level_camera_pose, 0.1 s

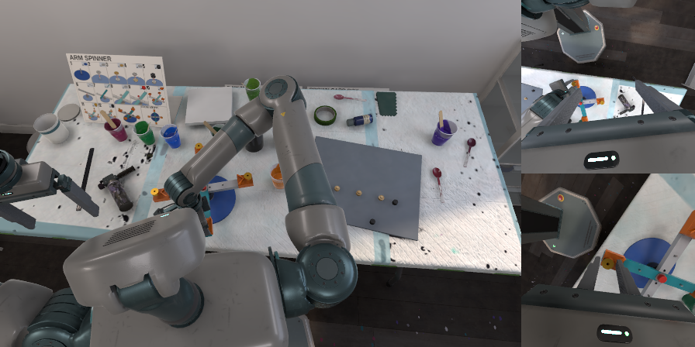R -251 967 386, 0 100 0, -36 0 93, 38. L -473 614 277, 0 100 0, -98 0 -18, 128. Base. Camera 1098, -6 86 51, 100 7 0
R437742346500600500464500593038 L382653319500600500402500482128 B500500500

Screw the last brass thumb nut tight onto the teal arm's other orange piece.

R437742346500600500464500593000
